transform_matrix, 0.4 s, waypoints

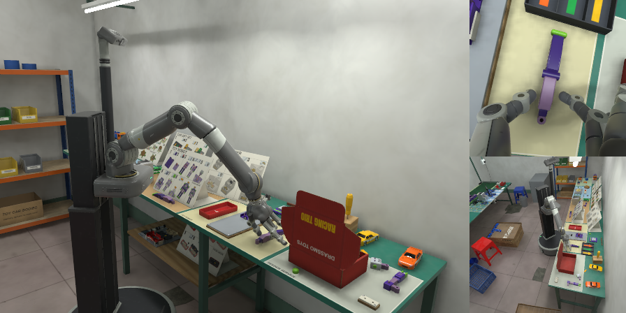R 735 -103 837, 27 22 -94, 80 -59 9, 43, tips 0 -34 176, 30 125 157, 0 32 178, -30 122 160. Base. Camera 647 -1572 1558, -4 97 -24, 100 5 3
matrix: 0.536 0.799 0.273 0.735 0.773 -0.594 0.223 -0.103 0.341 0.091 -0.936 0.837; gripper: 0.043; thumb: 0.000 -0.034 0.176; index: 0.030 0.125 0.157; middle: 0.000 0.032 0.178; ring: -0.030 0.122 0.160
base: 0.000 0.000 0.000

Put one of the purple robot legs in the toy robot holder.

matrix: 0.537 0.794 0.284 0.735 0.767 -0.600 0.226 -0.103 0.350 0.097 -0.932 0.833; middle: 0.000 0.031 0.178; ring: -0.030 0.126 0.156
